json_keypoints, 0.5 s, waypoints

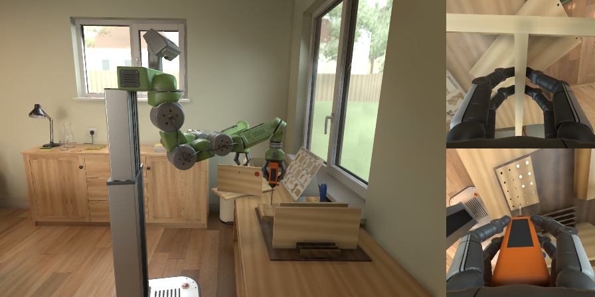R 577 -61 966, -2 -2 -100, 91 -42 -1, 31, tips 19 -23 145, 18 24 145, -18 26 146, -18 -25 145. L 534 383 907, 3 1 -100, -90 43 -2, 7, tips 18 11 145, 18 -12 145, -18 -13 145, -18 11 145. Base. Camera 118 -1210 1362, 17 96 -20, 98 -17 1
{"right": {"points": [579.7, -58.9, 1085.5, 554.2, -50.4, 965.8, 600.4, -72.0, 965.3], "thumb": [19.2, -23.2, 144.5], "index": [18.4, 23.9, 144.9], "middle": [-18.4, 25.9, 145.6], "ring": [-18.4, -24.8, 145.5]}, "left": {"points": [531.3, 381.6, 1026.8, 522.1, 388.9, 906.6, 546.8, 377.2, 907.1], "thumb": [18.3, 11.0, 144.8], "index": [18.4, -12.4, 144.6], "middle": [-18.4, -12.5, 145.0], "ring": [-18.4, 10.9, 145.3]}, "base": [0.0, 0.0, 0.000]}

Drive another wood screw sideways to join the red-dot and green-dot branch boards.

{"right": {"points": [581.7, -58.3, 1085.0, 562.7, -52.9, 965.3, 595.5, -68.3, 964.9], "thumb": [18.3, 11.9, 126.5], "index": [19.4, -26.1, 111.9], "middle": [-17.4, -25.1, 113.6], "ring": [-17.4, 25.2, 113.5]}, "left": {"points": [529.3, 376.5, 1000.3, 520.4, 380.6, 880.2, 538.5, 372.0, 880.3], "thumb": [18.5, -23.3, 121.8], "index": [18.4, 34.4, 108.0], "middle": [-18.4, 34.4, 108.3], "ring": [-18.4, -36.3, 107.0]}, "base": [0.0, 0.1, 0.000]}
